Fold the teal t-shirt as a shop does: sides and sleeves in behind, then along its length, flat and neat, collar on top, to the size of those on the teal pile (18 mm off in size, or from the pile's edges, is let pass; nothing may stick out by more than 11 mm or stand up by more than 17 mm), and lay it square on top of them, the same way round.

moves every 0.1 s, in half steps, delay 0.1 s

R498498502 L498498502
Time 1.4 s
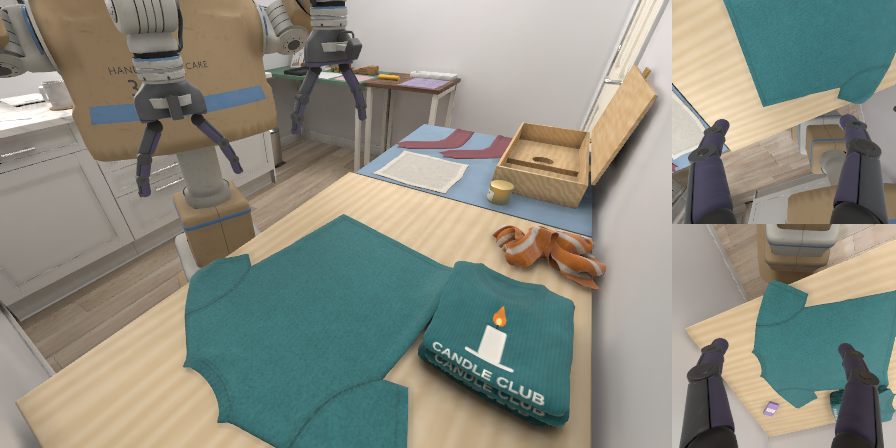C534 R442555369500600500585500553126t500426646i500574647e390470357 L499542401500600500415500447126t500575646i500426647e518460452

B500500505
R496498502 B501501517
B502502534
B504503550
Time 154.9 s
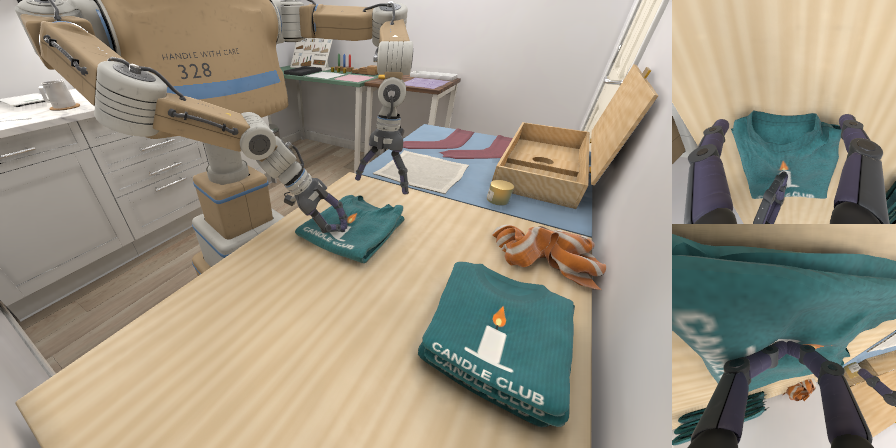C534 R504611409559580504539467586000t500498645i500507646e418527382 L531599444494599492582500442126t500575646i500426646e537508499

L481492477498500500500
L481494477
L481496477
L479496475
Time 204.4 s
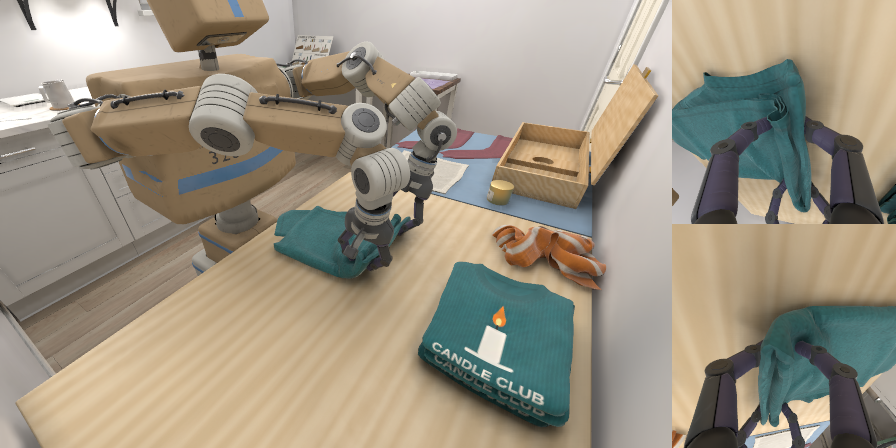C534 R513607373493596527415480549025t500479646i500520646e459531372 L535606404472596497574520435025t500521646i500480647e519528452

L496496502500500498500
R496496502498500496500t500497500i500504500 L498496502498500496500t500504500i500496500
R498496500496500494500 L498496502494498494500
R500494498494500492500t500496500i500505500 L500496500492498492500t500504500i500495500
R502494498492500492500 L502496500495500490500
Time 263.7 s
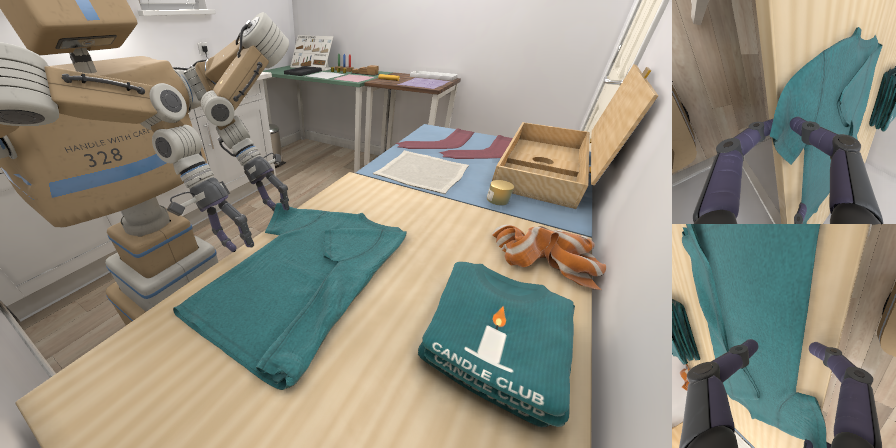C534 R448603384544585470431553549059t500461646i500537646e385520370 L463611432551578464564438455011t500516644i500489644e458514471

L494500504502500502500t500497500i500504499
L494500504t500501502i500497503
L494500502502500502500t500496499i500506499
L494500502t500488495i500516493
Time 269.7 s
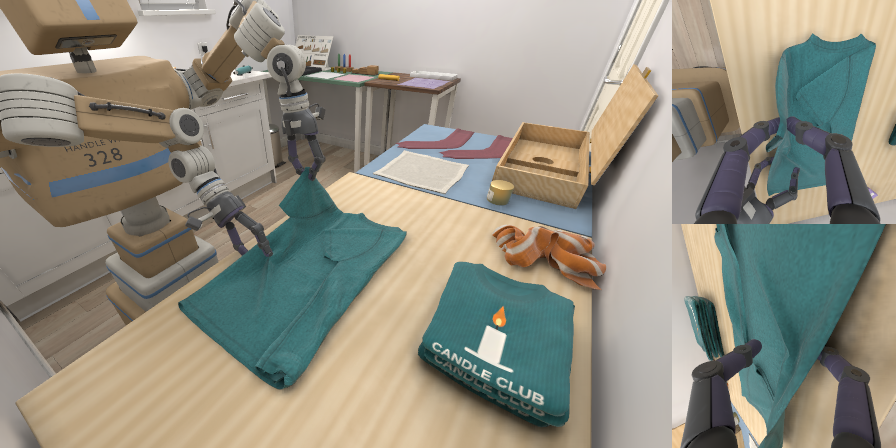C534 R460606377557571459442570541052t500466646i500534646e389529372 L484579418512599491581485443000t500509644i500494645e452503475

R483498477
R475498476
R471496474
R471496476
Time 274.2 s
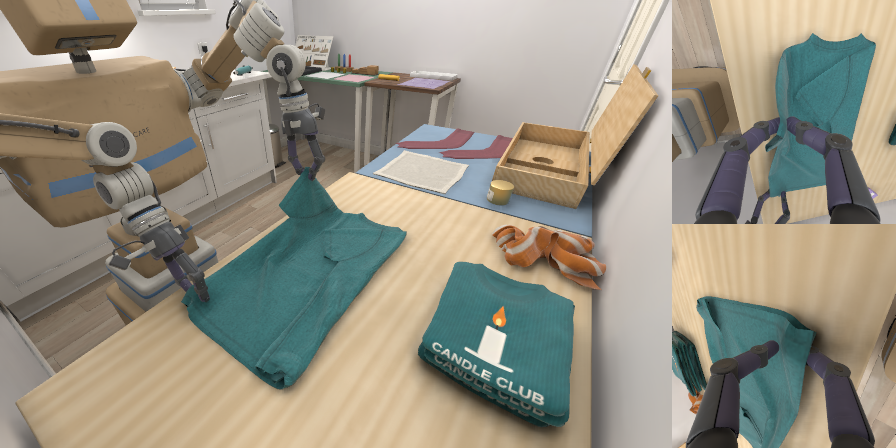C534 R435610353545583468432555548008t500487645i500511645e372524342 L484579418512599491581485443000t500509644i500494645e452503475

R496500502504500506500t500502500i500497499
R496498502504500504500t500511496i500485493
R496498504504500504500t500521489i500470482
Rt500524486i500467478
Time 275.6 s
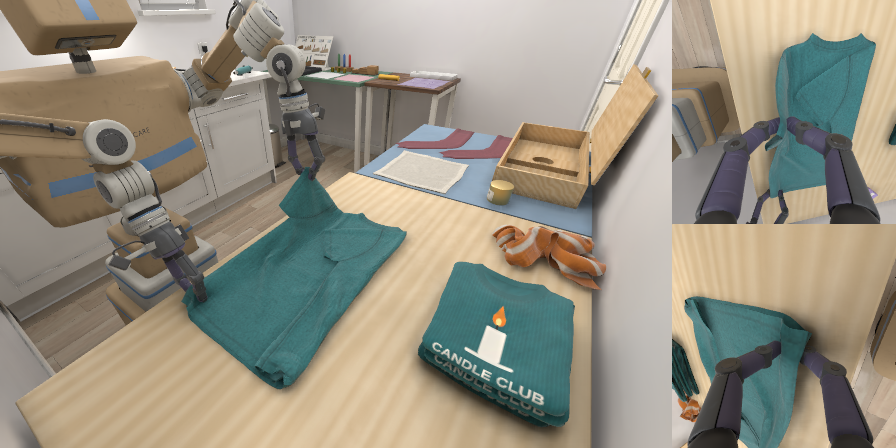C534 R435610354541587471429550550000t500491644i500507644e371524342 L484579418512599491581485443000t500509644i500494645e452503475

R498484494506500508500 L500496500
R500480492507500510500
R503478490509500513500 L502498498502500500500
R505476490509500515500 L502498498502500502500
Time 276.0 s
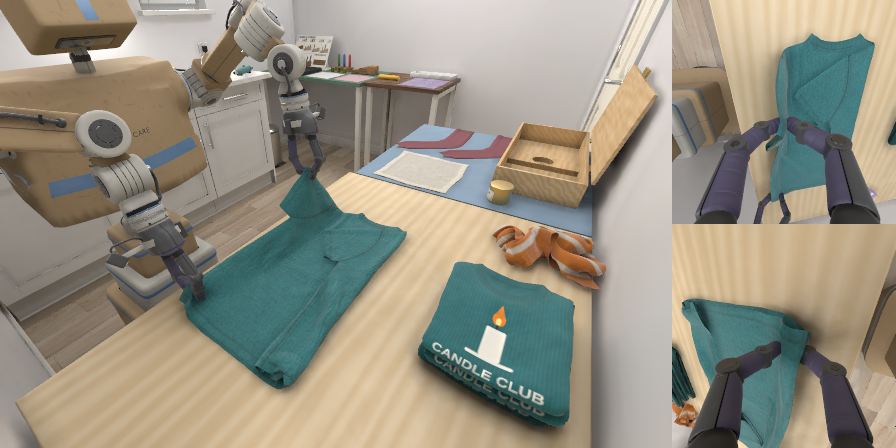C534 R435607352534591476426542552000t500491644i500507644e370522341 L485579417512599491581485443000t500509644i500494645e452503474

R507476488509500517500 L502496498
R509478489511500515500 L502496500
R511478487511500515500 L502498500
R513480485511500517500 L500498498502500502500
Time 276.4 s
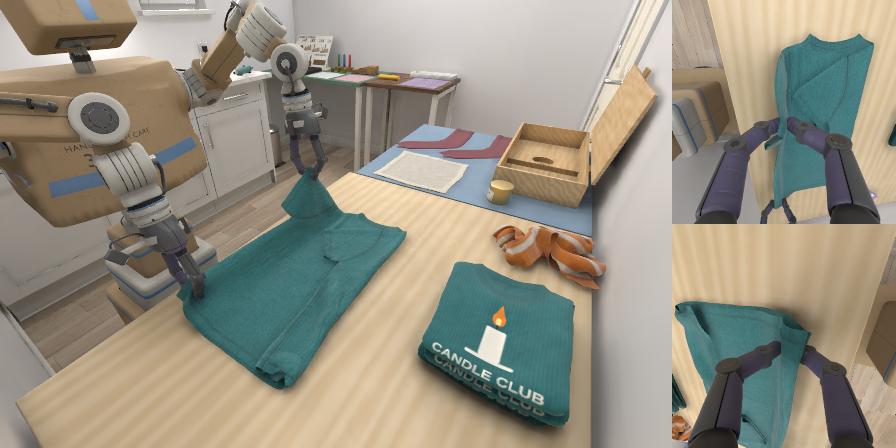C534 R437603349524596483422529555000t500491644i500507644e372521344 L486579417511599492581486443000t500509644i500494645e451504472

R515482485511500517500 L500496498
R517484485511502515500 L502496500
R513488489507502510500
R508490492504500508500 L500498502
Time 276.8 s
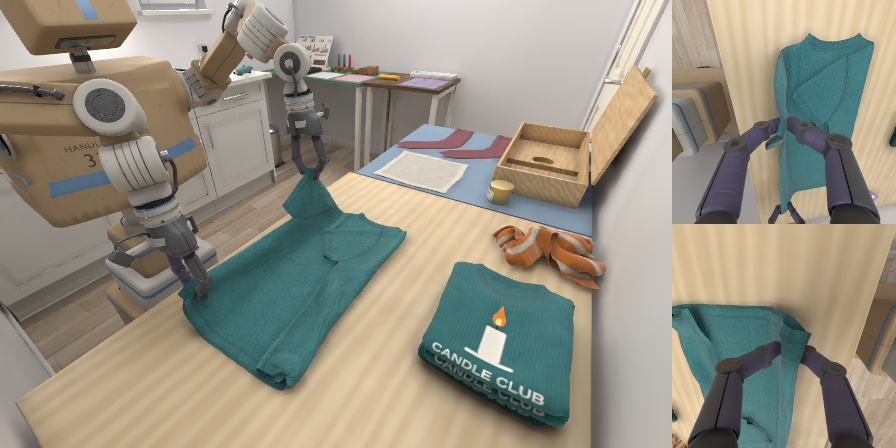C534 R440600346513599491420516557000t500491644i500507644e377521351 L487578416510599493581487443000t500509644i500494645e450504470

hold
R500496500500500500500
R496498500
hold
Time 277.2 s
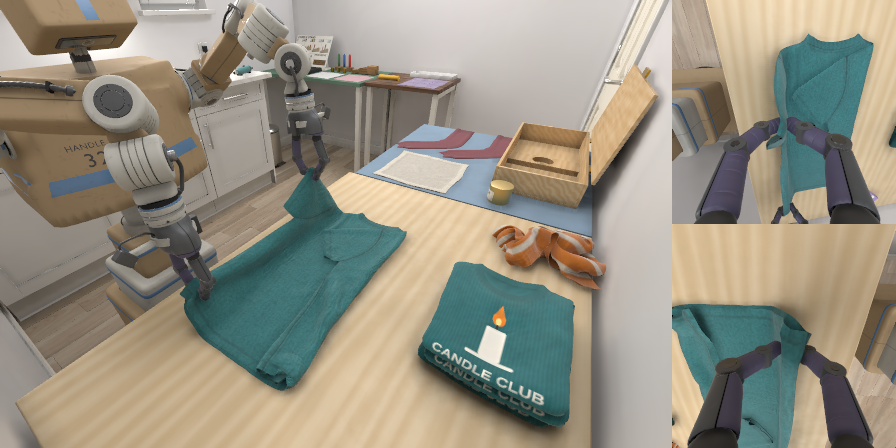C534 R441599346511599492419514557000t500491644i500507644e379521354 L487578416510599493581487443000t500509644i500494645e450504470

L496498502
hold
hold
R494498502
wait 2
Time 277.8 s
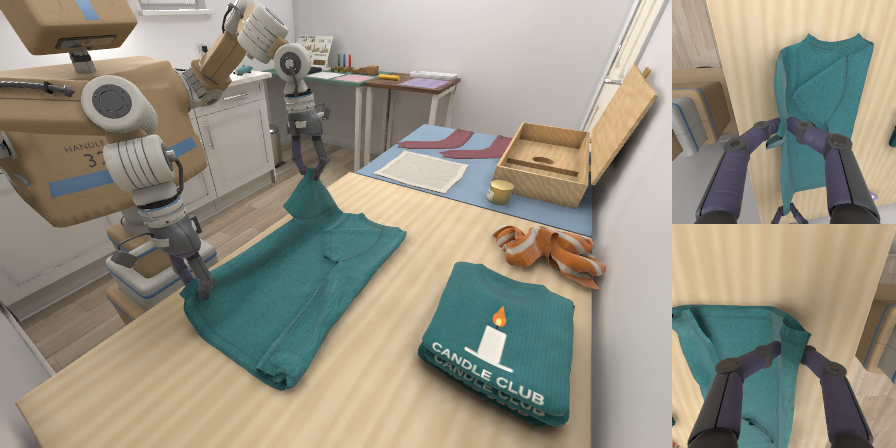C534 R441600346511599491419514557000t500491644i500507644e379521353 L487578416510599493581487443000t500509644i500494645e450504470

hold
R496498502
R494498504 L494498504 B501500500
R490498503 L490498503 B503501500
R488498503 L488498505 B505502499
R486498505 L486498507 B506503499
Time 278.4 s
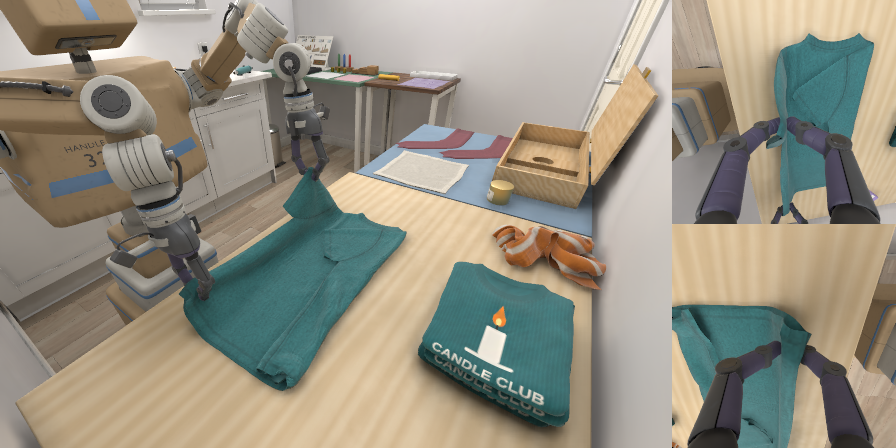C534 R440600346512599491419514557000t500491644i500507644e379521352 L486578416511599493581487443000t500509644i500494645e452504470

R484498507 L483498509 B507503498
R479496509502498500500 L479496511 B509504498
R477496509 L475498511 B510504498
R475498511 L473498510 B512505498
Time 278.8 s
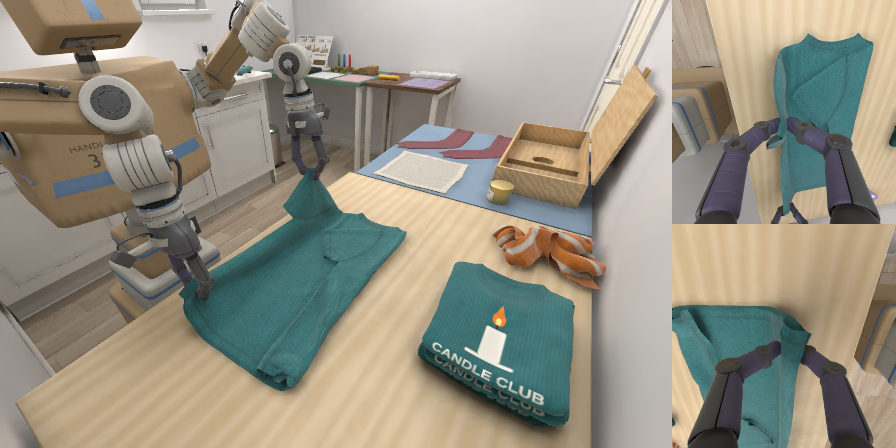C534 R440599346512599492419514557000t500491644i500507644e379520347 L486578416511599493581487442000t500509644i500494645e456503472

R473498510 L471498512502498502500 B513505498
R471498510 L469498512 B514505498
R469498510500498502500 L469498514500498500500 B514505498
R469496512 L467496514e501490516 B515506497
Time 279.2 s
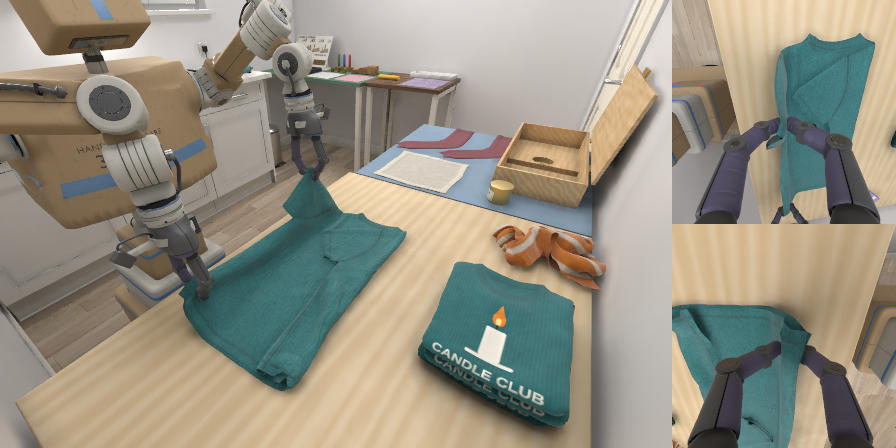C534 R440600346512599492419514557000t500491644i500507644e381519342 L486579416510599493581488443000t500509644i500494645e463501474

R467496514 L465496516e499490514 B516507497
R469498512 L467498516e501494512 B516507497
R469498512 L465500516500498502500e503498512 B516506497
R467498512500498500500 L465498514 B516506497
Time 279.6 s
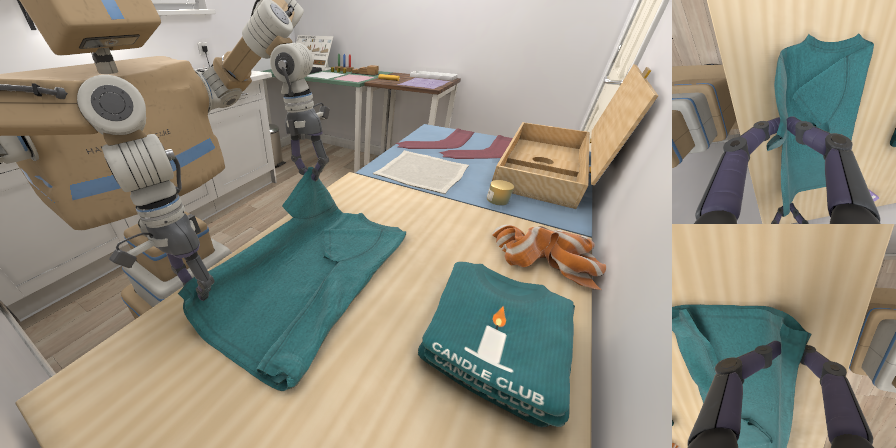C534 R440599346511599492419514557000t500491644i500507644e383518336 L486579416510599493581487442000t500509644i500494645e471499475

R469498512e485494489 L467496512 B516506498
R469496512 L467496514 B515506497
R473498512 L471498514 B514506497
R471498512 L469498514 B514506497
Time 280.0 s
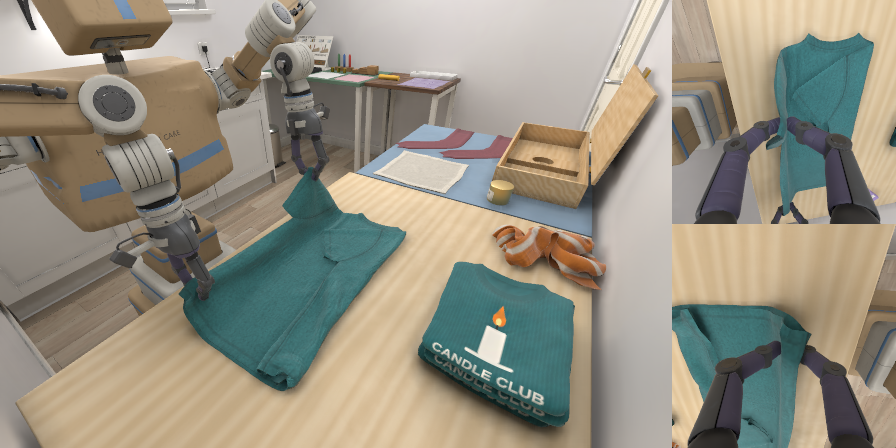C534 R440600346511599492419514557000t500491644i500507644e385517332 L486579416510599493581488442000t500509644i500494645e478498476

R475498511 L473498512500498500500 B513505498
R477498509500498500500 L475498511 B511504498
R477498509 L475496509 B510504498
R479496509 L477496509 B509504499
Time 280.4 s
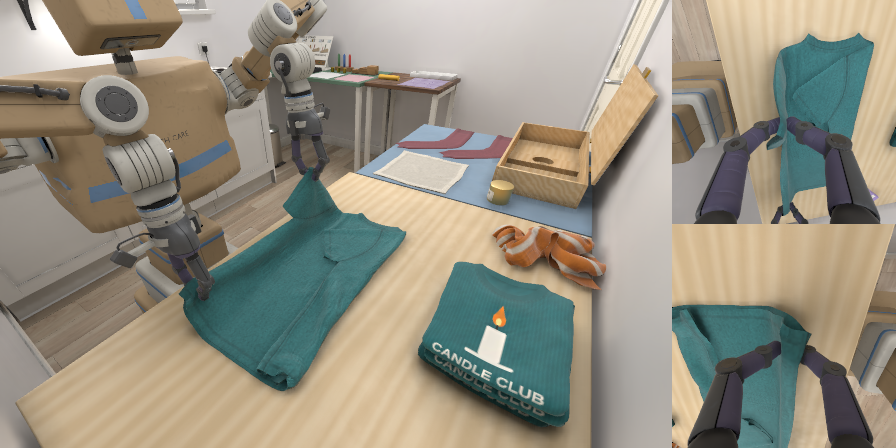C534 R440600346512599492419514557000t500491644i500507644e386517328 L486579416510599493581487443000t500509644i500494645e483497475

R484496507 L484498507 B508503499
R488498505 L488498507 B506502499
R490498503 L490498505 B505502499
L492498504
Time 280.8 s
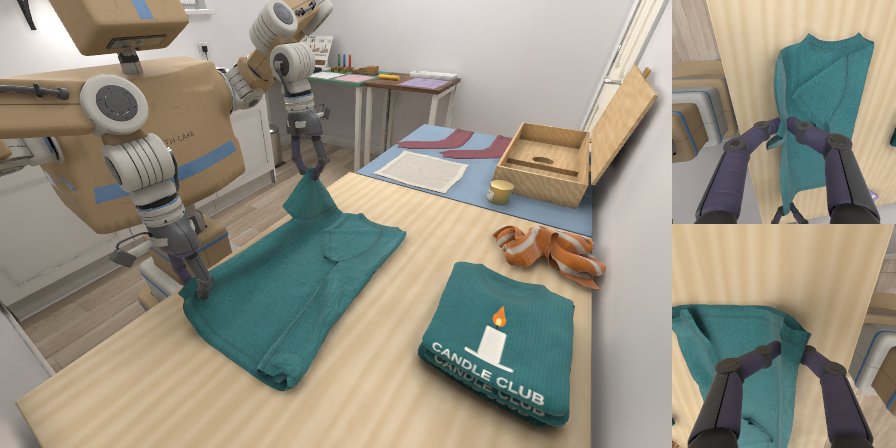C534 R440600346511599492419514557000t500491644i500507644e388517327 L486578416510599493581488442000t500509644i500494645e486497475

hold
R496498502
R496498502
hold
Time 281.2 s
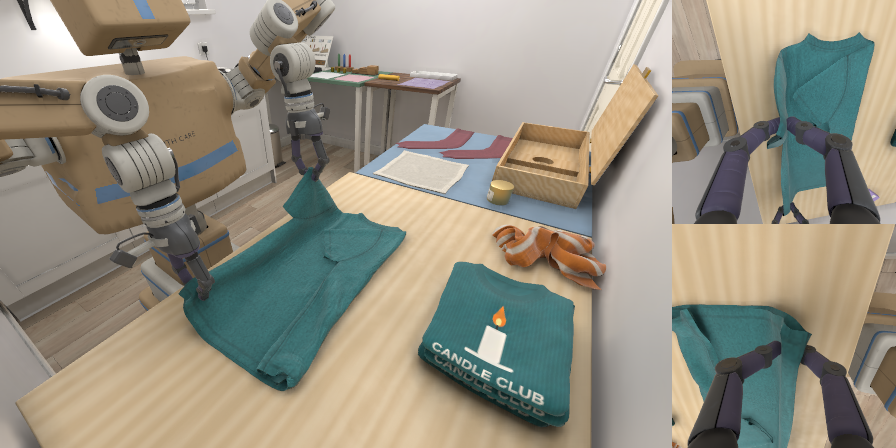C534 R440600346511599492419514557000t500491644i500507644e388517326 L486579416510599493581488442000t500509644i500494645e486497475

hold
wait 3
R500496500502500502500 L502496498
R504498496504500504500e508494508 L508496494502500502500
R510498493506500508500e513490515 L519498487504500504500
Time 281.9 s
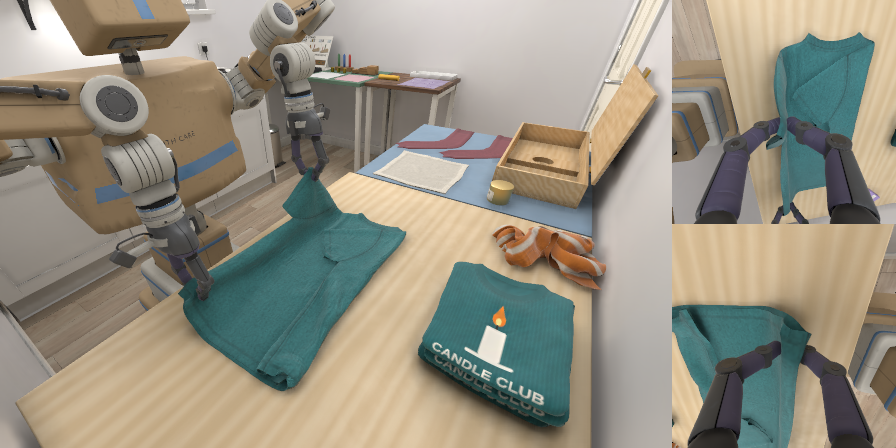C534 R440600346510599493419513558000t500491644i500507644e388516327 L487578416510599493581488442000t500509644i500494645e486497474

R515498491507500510500e521494519 L527500484504500506500
R517498489509500513500e527498522 L529500480504500506500
R517498487509500515500e530498526 L531498478504498506500
R517498487509500515500e536500532 L531498478504498506500
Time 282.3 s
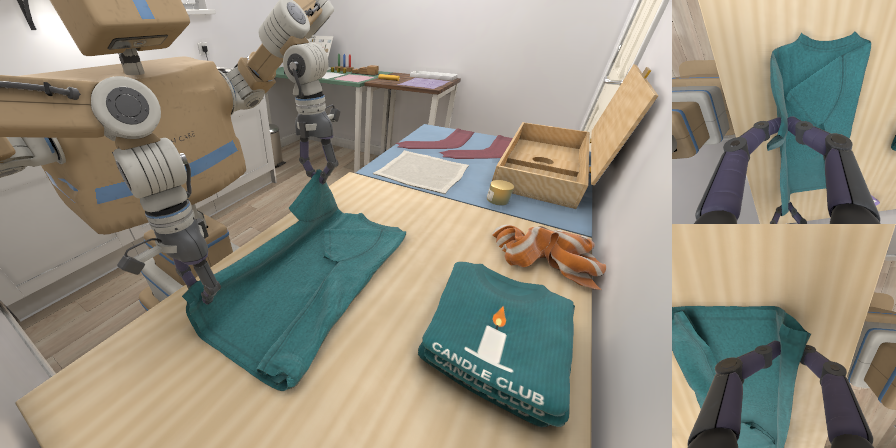C534 R444600344502600498419502558000t500491644i500507645e393515331 L493579412505600496581494442000t500509644i500494645e485499468

R517500487509500513500e538504534 L531500478506500506500
R517502489509500513500e542508539 L531506480506500506500
R517504489509500513500e547512545 L531510478504500504500
R515506489509500513500e551518549 L529514480504500504500
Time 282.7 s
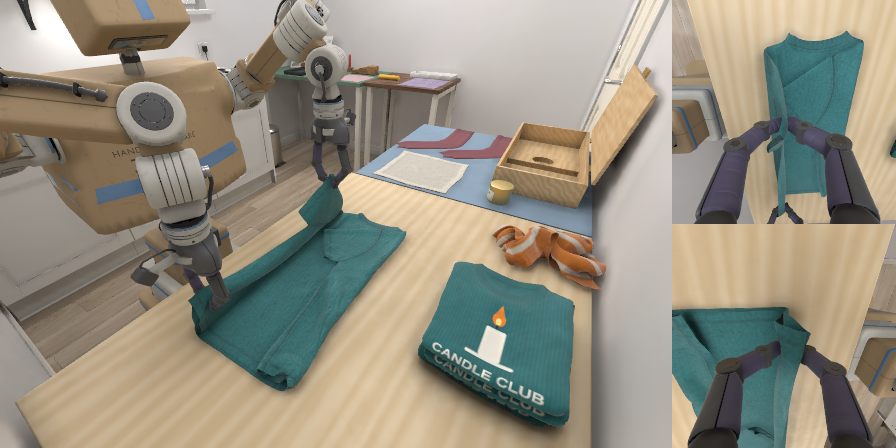C534 R447601341491599506419490558000t500491644i500507645e401516339 L500580407500600500582500443000t500509644i500494645e482502459

R515506489507500512500e551524553 L527514482504500506500
R512504493506500508500 L521512485504500504500
R508500496504500504500 L515506491
R500498500502500502500 L504502496500500500500
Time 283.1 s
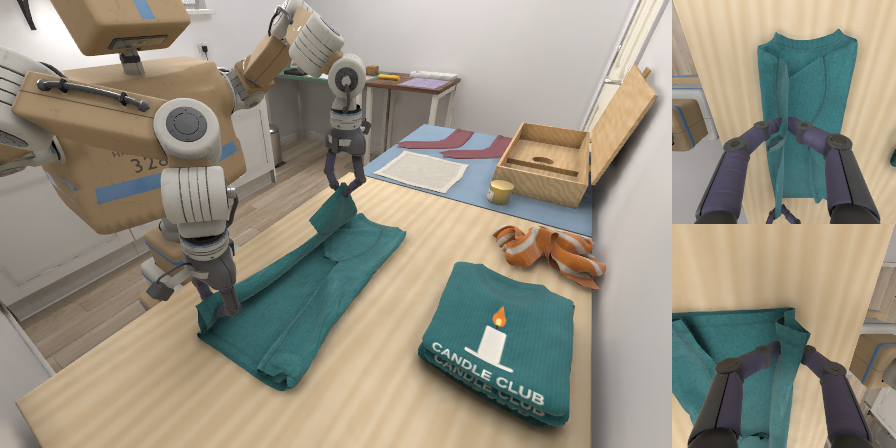C534 R451602339484598511420480557000t500491644i500507645e408520347 L505583403496600503582505442000t500509644i500494645e479507450

hold
hold
hold
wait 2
L498498506
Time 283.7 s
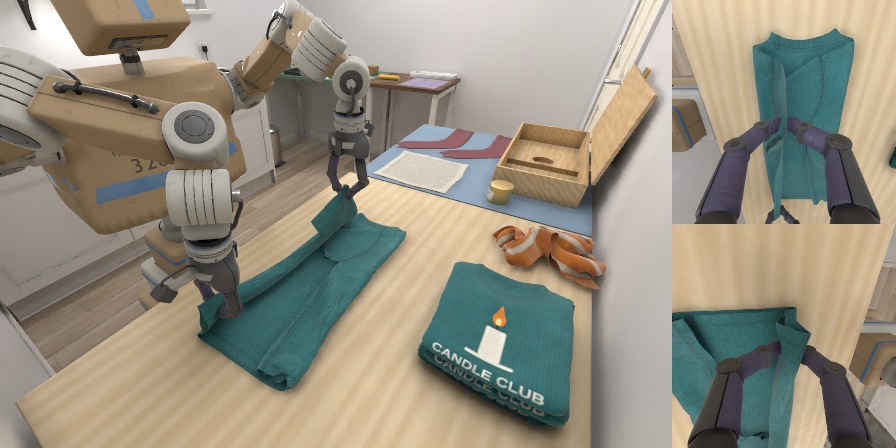C534 R451602339483598512420480557000t500491644i500507645e409520348 L506583402496600503582505442000t500509644i500494645e479507450

hold
hold
hold
L496500504
R492498504 L494500506 B502500500
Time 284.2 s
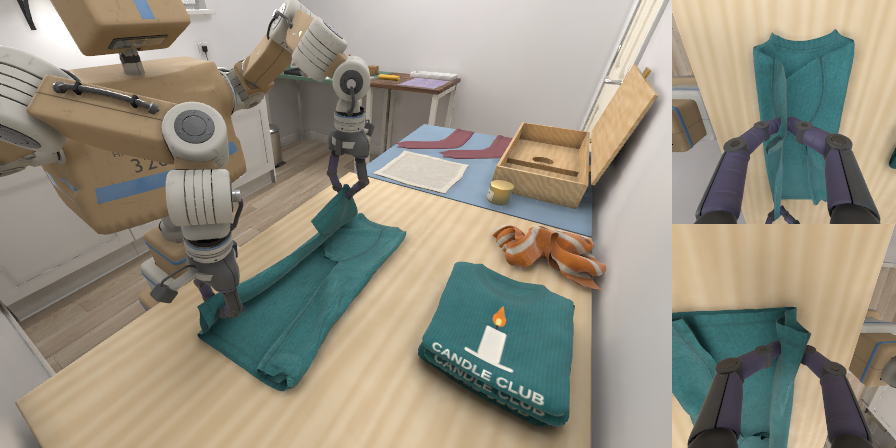C534 R451602339483598512420480557000t500491644i500507645e409520348 L506583403496600503582505442000t500509644i500494645e479507450

R490498507 L490498507 B504501500
R488498507 L487498509 B506501499
R485500511 L485498511 B507501499
R481498513 L481498513 B509501499
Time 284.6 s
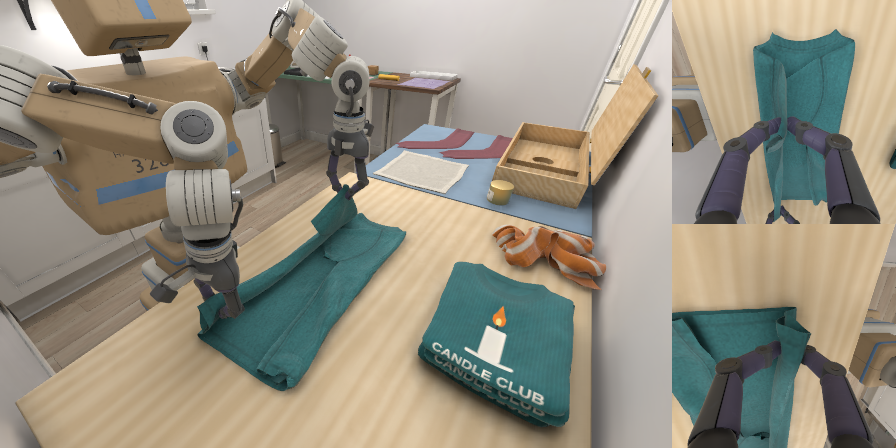C534 R451602339483598512420480557000t500491644i500507645e409519344 L506583403496600503582505442000t500509644i500494645e483506452

R479498513 L479498515 B510501499
R477498515 L477498517 B512501499
R475498517502498502500 L475498519 B514502499
R473498516 L473498518 B515502499
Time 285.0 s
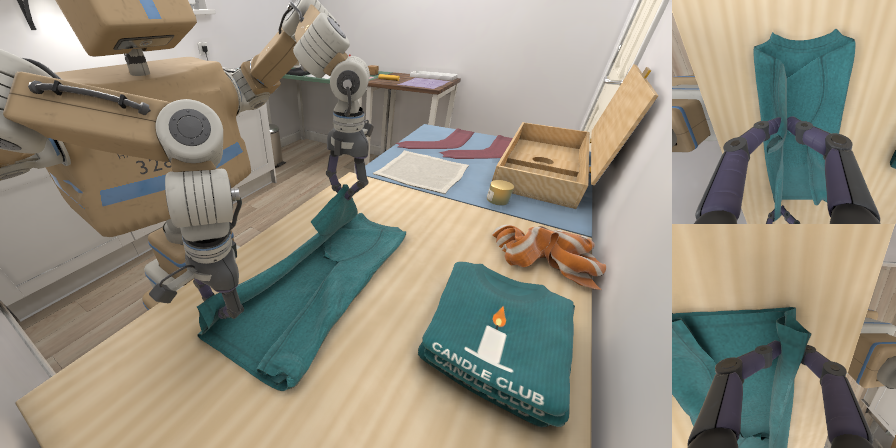C534 R451602339483598512420480557000t500491644i500507645e409517338 L505583403496600503581505442000t500509644i500494645e489504453

R473498518 L473498520 B515502499
R471496518 L471498520 B516502499
R469496520 L469496522 B517502498
R471498518 L471498520500498502500 B516502498
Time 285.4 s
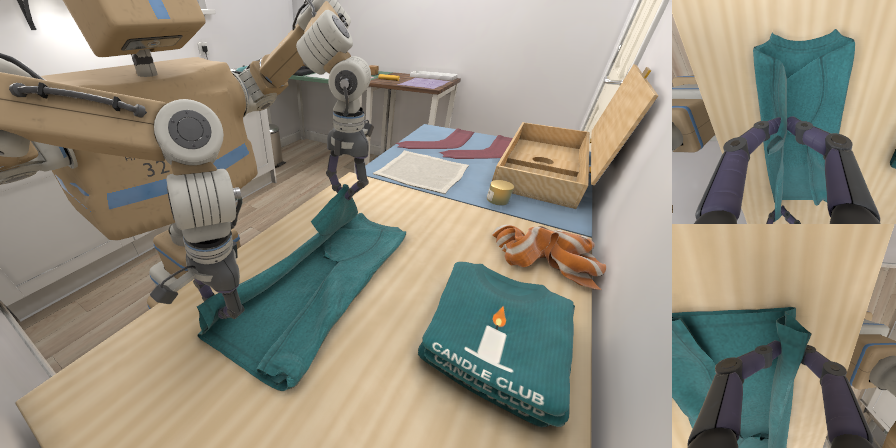C534 R451602339483598512420479556000t500491644i500507645e410516329 L506583403496600503581505442000t500509644i500494645e498503455

R471498520 L469498520 B517502498
R471498520 L471498520 B517502499
R473498518 L473498520 B516502499
R473498518500498500500 L473498520502500500500 B515502499
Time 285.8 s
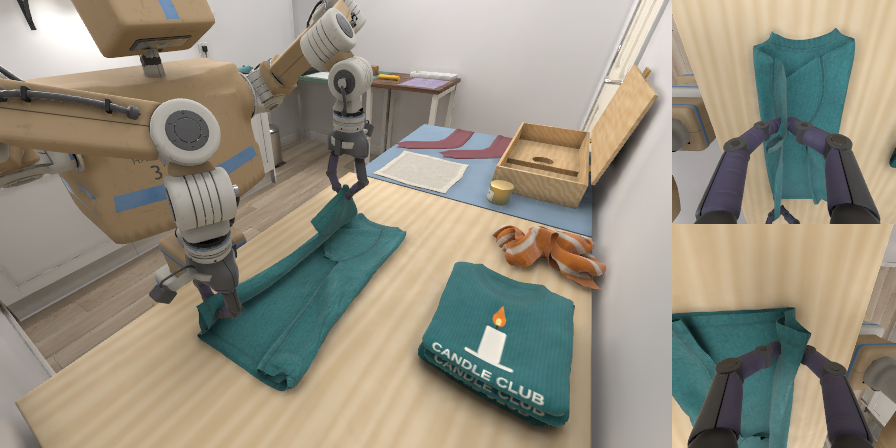C534 R451602338483598512420479557000t500491644i500507645e411515322 L506583403496600502581505442000t500509644i500494645e506503455

R475496517 L473498518 B514502499
R477496517 L475498517 B514502499
R479498515 L477498515 B512501499
R481498513 L481498513 B511501499
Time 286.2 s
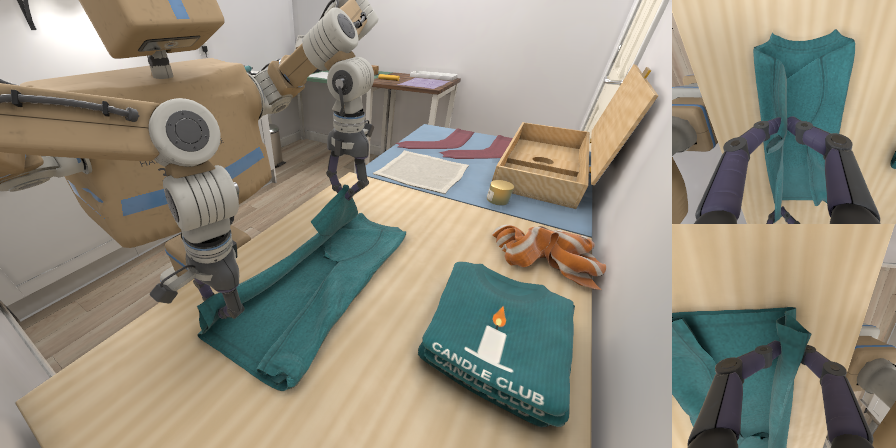C534 R451602339483598512420479556000t500491644i500507645e413515317 L506583403496600503581505442000t500509644i500494645e512502455

R483498511 L483496511 B509501499
R485498509 L485496511 B508501499
R490498507 L489498509500498500500 B506501499
R492498506 L492498506
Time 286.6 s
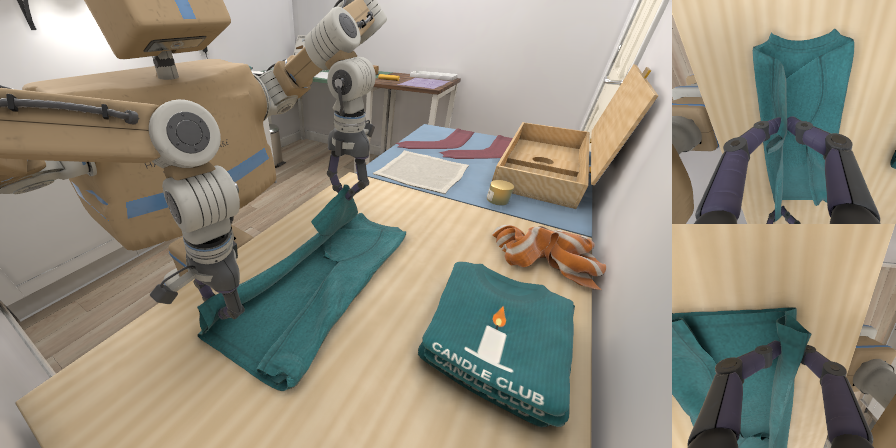C534 R451602338483598512420479557000t500491644i500507645e414515314 L506583403496600503581505442000t500509644i500494645e515502454

B501500500
hold
hold
hold
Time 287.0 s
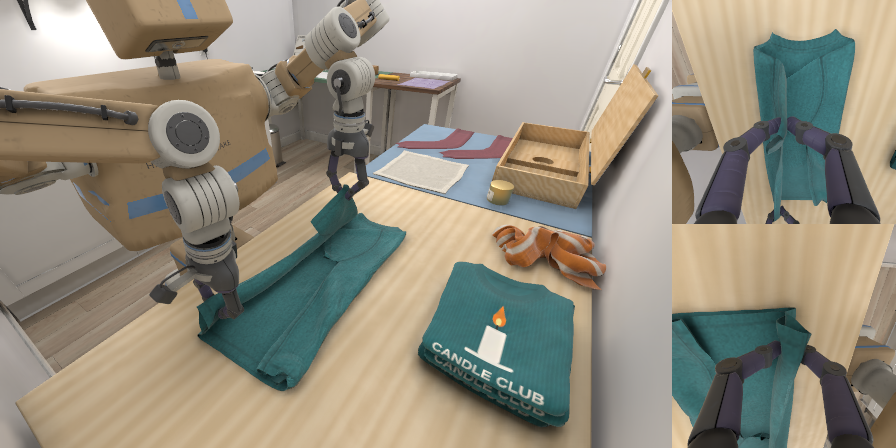C534 R451602338483598512420479557000t500491644i500507645e414515313 L506583403496600503582505443000t500509644i500494645e515502454

hold
hold
L500500500
R500498500502500502500e508494508 L502502498500500502500e494498494
R502500500504500504500e511492513 L506508496502500504500e493498488
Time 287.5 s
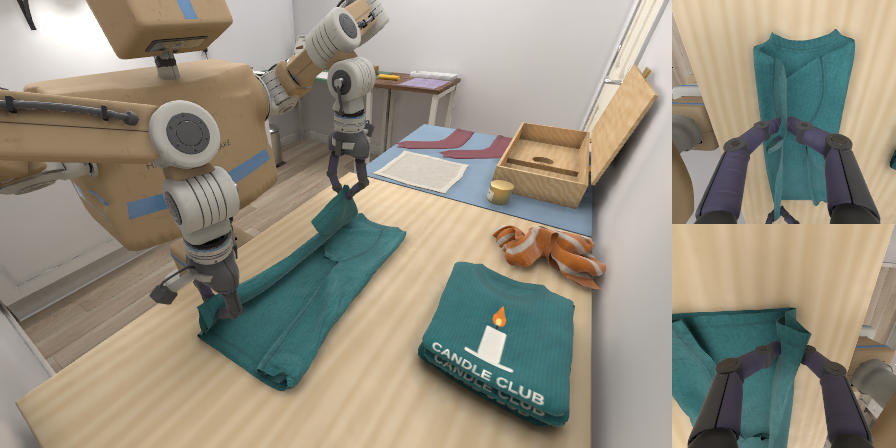C534 R451602338483598512420479557000t500491644i500507645e414515314 L506584402496600503582506443000t500509644i500494645e515502454

R504500498504500506500e515496515 L512512493504500504500e495502482
R504502496506500508500e521504515 L517518489504500506500
R504504496507500510500 L519520487504500506500
R506504496508500508500 L517522487506500506500
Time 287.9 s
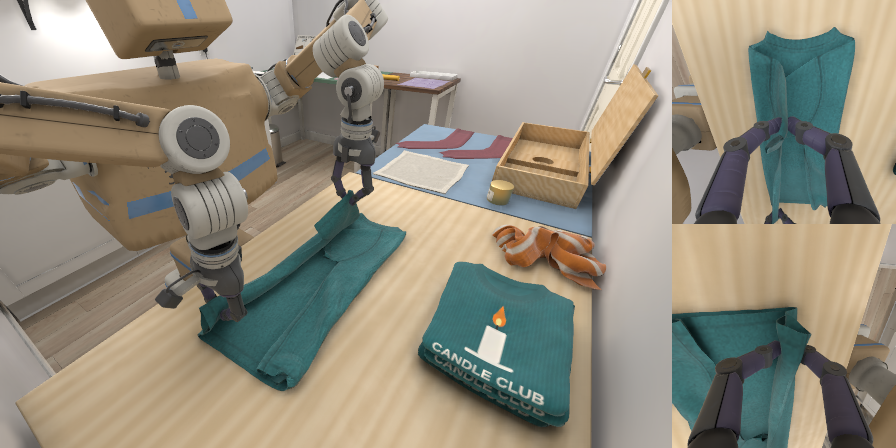C534 R452603338477596516422472556000t500491644i500507645e417515317 L509587400491599506581510443000t500509644i500495645e515504450

R506504496506500508500 L517524487506500506500
R504504496506500508500 L517524487504500506500
R504504498506500506500 L519524489504500506500
R504504498506500506500 L519526489504500506500
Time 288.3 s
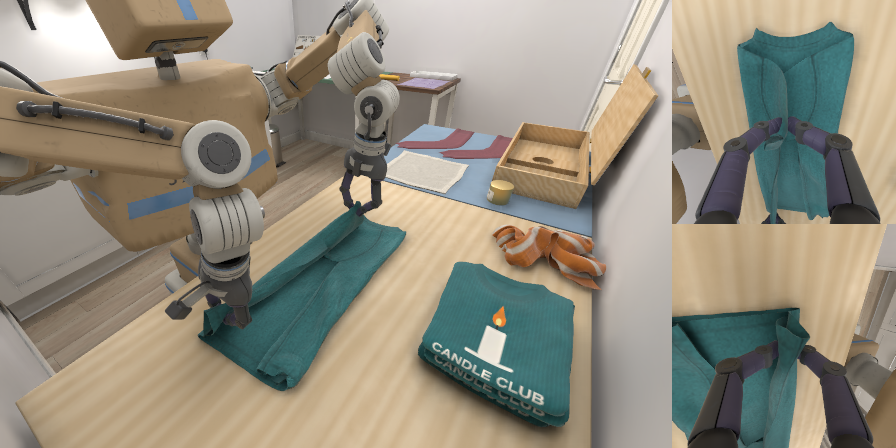C534 R453604337471594521424465554000t500491644i500507645e422517319 L513593397486599510581517443000t500509644i500495645e514508443

R502506498504500506500 L517528487504500506500
R502506498504500506500 L517530487506500508500
R502506498504500506500 L517528489506500506500
R502506498504498506500e525504526 L515528489504500506500
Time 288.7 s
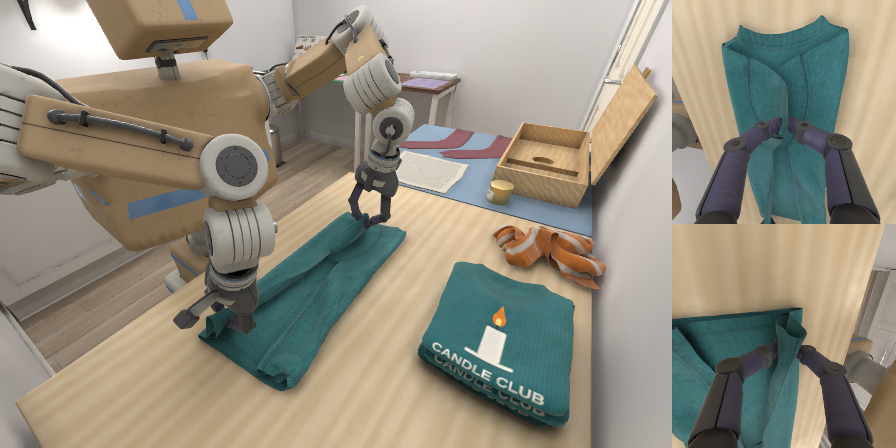C534 R454606336467591524425459553000t500491644i500507645e426519322 L517599395480597514579524444000t500509644i500495645e513514436

R502506500504498504500 L515526491504500504500
R502504500502500504500 L512524493504500504500
R502506498502500504500 L510522493504500504500
R500506498502500504500 L508518494
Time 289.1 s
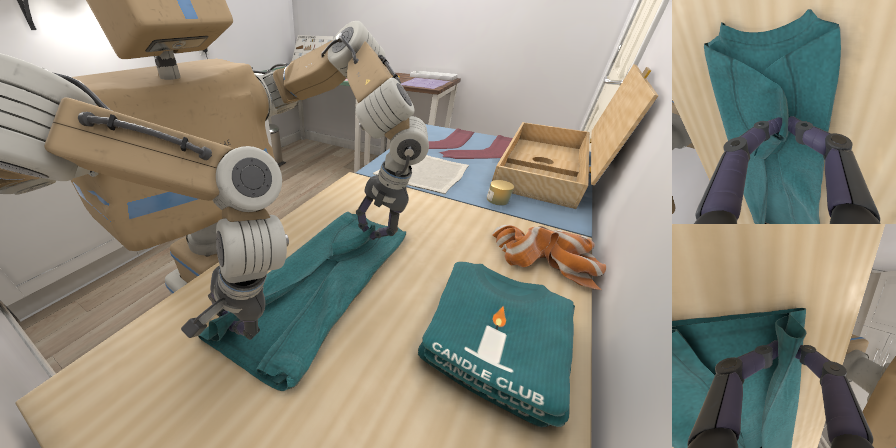C534 R455607336463590526427455552000t500491644i500507645e429520326 L520605392476596517578529445000t500509644i500495645e510520429

R498504500 L506512496500500502500
R498502502502500502500 L502508500
L500504502500500500500
Li500533477
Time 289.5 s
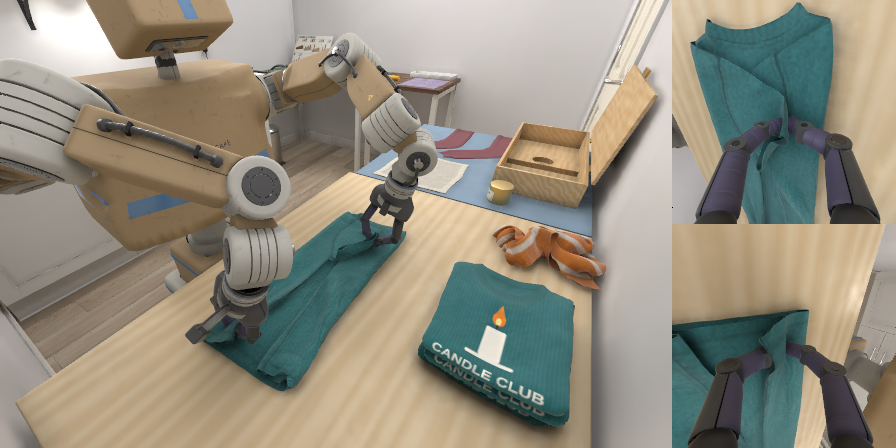C534 R456609335462588527428453551000t500491644i500507645e431521327 L522608391475595517578530445000t500509644i500495645e509523427

hold
hold
hold
hold
R500498500494500492500 L502500500498500496500t500477487
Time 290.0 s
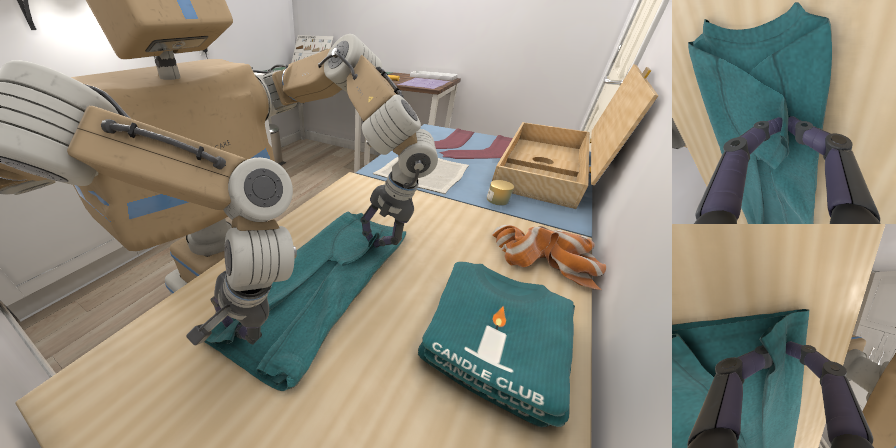C534 R456609335462588527428453551000t500491644i500507645e431521327 L522608391475595517578530445000t500509644i500495645e509523427

R502498498489500485500t500514492i500477486 L506500496494500492500t500486492i500523486
R504498496487500481500t500495499i500500497 L504500496493500490500t500505499i500498498
R502498498487502481500t500480502i500520502 L502498498493500490500t500520502i500478502
R502498498487502481500t500477502i500525502 L504498500493500490500t500522502i500473502
